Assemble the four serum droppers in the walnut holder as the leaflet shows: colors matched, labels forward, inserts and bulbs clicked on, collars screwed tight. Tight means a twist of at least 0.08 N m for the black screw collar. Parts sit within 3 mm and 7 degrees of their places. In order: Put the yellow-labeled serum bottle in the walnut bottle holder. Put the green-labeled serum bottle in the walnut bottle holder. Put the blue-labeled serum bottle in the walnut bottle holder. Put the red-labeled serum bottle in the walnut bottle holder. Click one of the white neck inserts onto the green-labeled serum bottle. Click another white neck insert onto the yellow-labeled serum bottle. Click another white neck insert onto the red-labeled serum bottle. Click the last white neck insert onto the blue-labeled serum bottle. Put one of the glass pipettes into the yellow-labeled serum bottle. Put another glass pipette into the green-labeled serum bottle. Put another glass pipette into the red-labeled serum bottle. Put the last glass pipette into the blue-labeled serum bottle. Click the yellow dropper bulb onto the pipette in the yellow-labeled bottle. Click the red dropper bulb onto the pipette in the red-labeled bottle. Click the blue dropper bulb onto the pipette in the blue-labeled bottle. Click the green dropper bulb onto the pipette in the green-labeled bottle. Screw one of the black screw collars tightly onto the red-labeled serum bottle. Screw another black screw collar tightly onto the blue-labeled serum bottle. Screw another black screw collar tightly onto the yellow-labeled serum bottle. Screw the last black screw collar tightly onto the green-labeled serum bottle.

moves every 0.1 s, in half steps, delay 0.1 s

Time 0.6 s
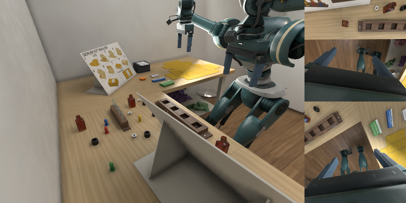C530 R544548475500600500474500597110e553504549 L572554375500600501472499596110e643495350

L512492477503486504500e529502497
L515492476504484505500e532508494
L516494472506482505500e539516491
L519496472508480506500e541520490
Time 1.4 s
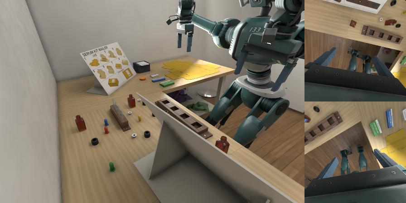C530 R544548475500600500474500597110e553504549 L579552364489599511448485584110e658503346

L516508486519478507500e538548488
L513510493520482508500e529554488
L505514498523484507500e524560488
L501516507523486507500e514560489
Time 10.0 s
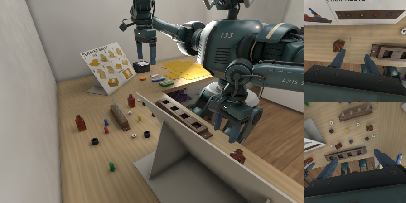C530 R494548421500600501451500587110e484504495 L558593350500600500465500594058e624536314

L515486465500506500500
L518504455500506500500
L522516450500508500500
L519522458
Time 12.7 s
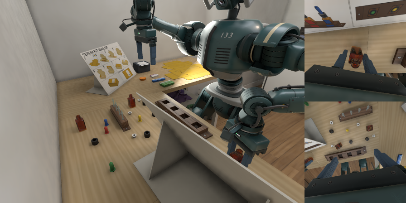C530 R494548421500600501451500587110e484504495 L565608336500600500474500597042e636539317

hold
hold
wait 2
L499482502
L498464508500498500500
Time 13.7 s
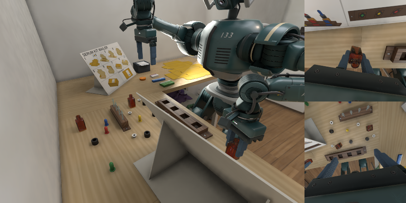C530 R494548421500600501451500587110e484504495 L562599343500600500472500596033e632537316

L455476599500490500500
L454482601502488501500
L453488600502488501500e371494507
L453492600502488501500
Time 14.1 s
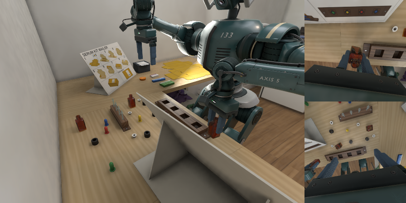C530 R494548421500600501451499587110e484504495 L552594363500600499464501593033e608537313

L453496600502488501500
L454502601502488501500
L455510599502490501500
L457516593502490501500
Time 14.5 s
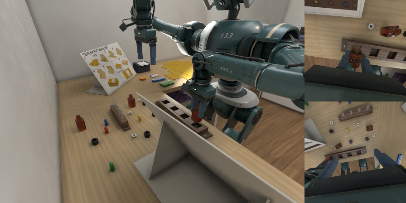C530 R494548421500600501451499587110e484504495 L542593385500600500456501590033e579537320

L467522573
L477522549502496501500e453506534
L488514523e480504518
Le495500504
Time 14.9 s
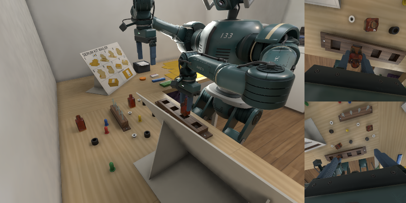C530 R494548422500600501451500587110e484504495 L535597401500600500451500587033e562539331

hold
hold
hold
hold
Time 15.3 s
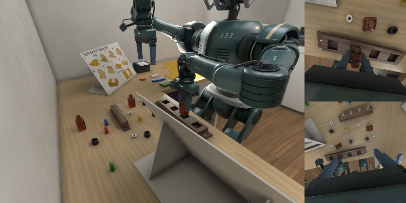C530 R494548421500600501451500587110e484504495 L534598401500600500451500587033e561539331

hold
L503508499
L506514499
L506522499
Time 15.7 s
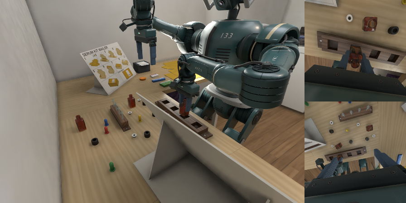C530 R494548421500600500451500587110e484504495 L535598401500600500451500587033e561540331

L503526499
L500524500
L500520500
L500516500
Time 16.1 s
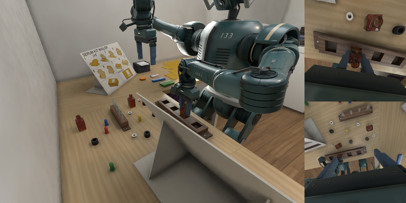C530 R494548421500600501451500587110e484504495 L535604401500600500451500587033e562543331

L498510499
L500504500
L500502500
hold
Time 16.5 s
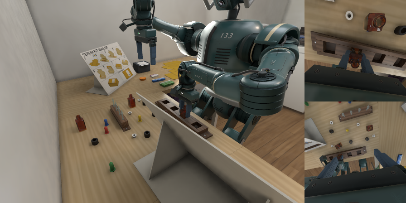C530 R494548421500600501451500587110e484504495 L535606401500600500451500587033e562544331

hold
L500500500500500500514
hold
hold
hold
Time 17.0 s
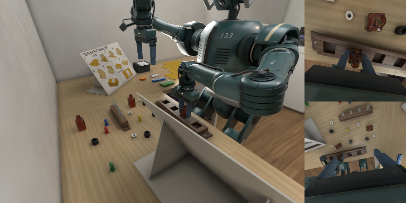C530 R494548421500600501451500587110e484504495 L535606401500600500451500587043e562544331

hold
hold
R491518506 L500478500
R479540515500500500460 L500454500
R466562524500500500460 L500436500
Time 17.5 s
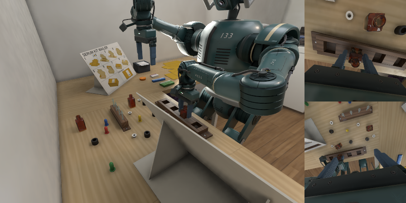C530 R493549422500600500451500587110e484505496 L535604401500600501451500587047e562543331

R456578529500500500460 L502432497
R452588532500500500460e491540537 L513438480
R452590532500498500467 L523446458
R454588533 L537454436
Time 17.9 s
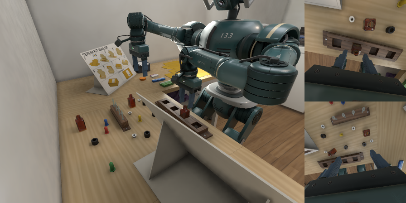C530 R484565428500600500451500587082e481514503 L536591399500600500451500587047e564536329

R454588533 L547458421
R451586533 L549462413
R454580533499500502500 L550466411498500499500
R463562526 L551470409
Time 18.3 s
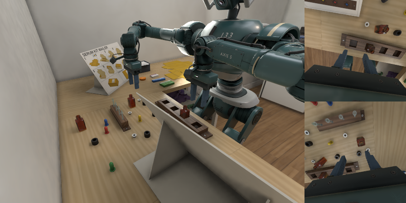C530 R474584435501600500450500587058e481523510 L546581383500600501451499587047e583532318

R472542518 L554472409
R485520509 L555476407
L553478406
L553478406
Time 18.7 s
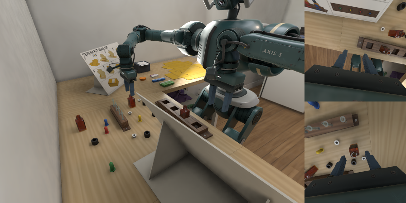C530 R468594439500600500450500586058e481528513 L555575366499600500451499587047e611531313

L555480407
L553484406
L550490411
L541494429
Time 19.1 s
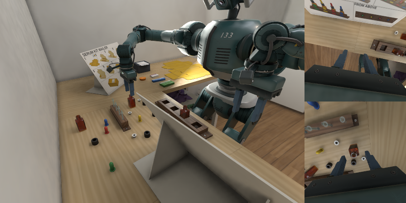C530 R468594439500600500450500586058e481528513 L567571346499600500451499587047e637533317

L529498450
L514500473
hold
hold
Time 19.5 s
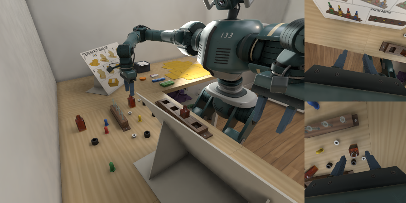C530 R468594439500600500450500586058e481528513 L575570333499600500451499587047e647534322

hold
hold
R504514498
R505528496e498500492
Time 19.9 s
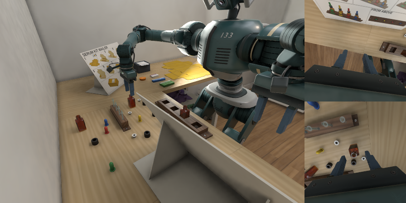C530 R468594439500600500450500586058e481528513 L575570333500600500451500587047e647534322

R505538496e497508493
R502540497500498500500e496516491
R500542500
R500536500
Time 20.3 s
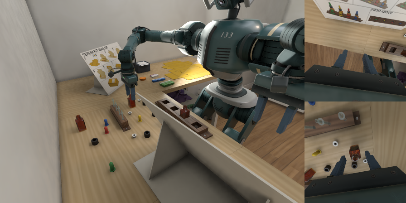C530 R469601438500600500449500586058e480530511 L575570333500600500451500587047e647534321

R500524500
R500516500
R500508500
hold
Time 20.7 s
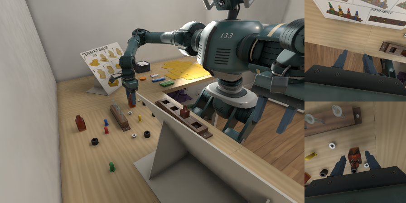C530 R469607438500600500449500586058e480533510 L575570333500600500451500587047e646534321

hold
R500500500500500500466
hold
hold
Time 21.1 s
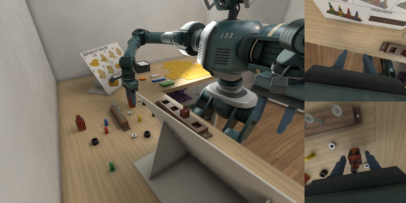C530 R469608438500600500449500586054e480533510 L575570333500600500451500587047e646534321

hold
hold
hold
hold
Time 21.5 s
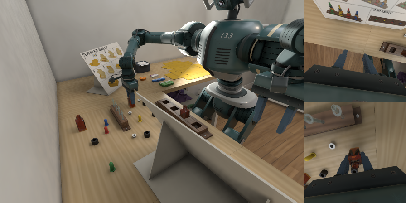C530 R469608438500600500449500586033e480533510 L575570333500600500451500587047e646534321

hold
R500478500
R503456495
R513440475
R526434455
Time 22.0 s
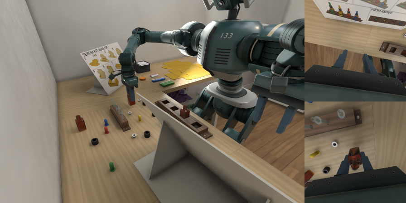C530 R469602437500600500449500586033e480531511 L575570333500600500451500587047e646534321

R539434437
R550442427
R561452425500502500500e495470429
R567458426e500466425
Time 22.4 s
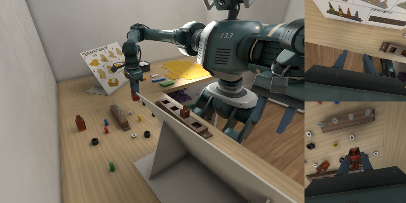C530 R477590425500600500449500586033e479526500 L575570333500600500451500587047e646534321

R573464427
R578470431
R585476435
R589480440
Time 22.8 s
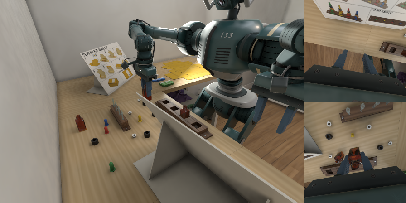C530 R495581408500600500450499587033e479520484 L575570333500600500451500587047e647534322

R593488445
R595496448
R598506452e528490423
R598514455498502499500
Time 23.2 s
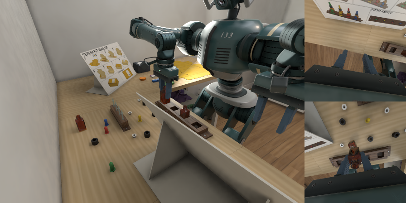C530 R515579397499600501450499587033e483517467 L575570333500600500451500587047e647534322

R596528458
R591542462
R581556468
R569564472
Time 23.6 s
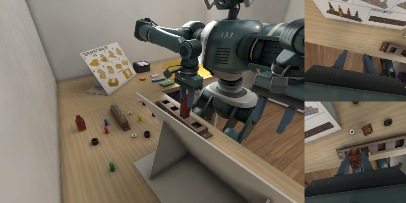C530 R536587388500600500451500587033e491518450 L575570333500600500451500587047e647534322

R549560478
R528546485
R512524491
R504506498
